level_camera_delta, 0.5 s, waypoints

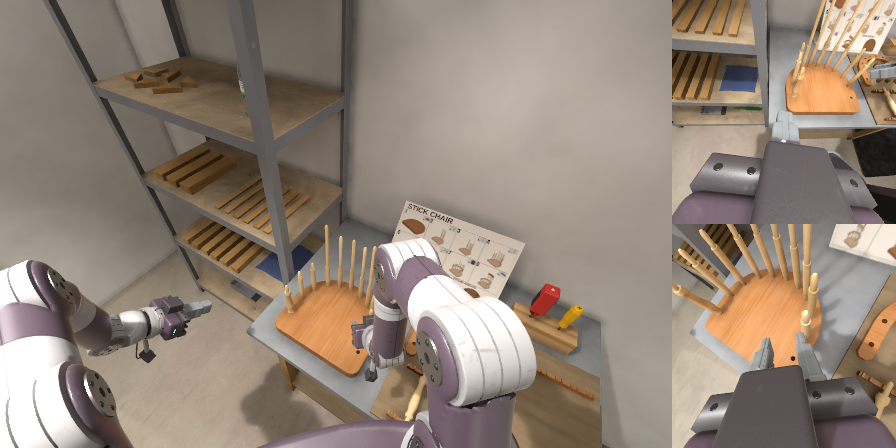R 77 812 431, -15 74 65, 99 8 15, 34. L -341 699 423, 53 57 63, 75 3 -66, 0. Base. Camera 1773, 0 69 73, 100 0 0

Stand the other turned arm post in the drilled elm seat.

R616548440447544500500 L500500500500500500501 B500500500
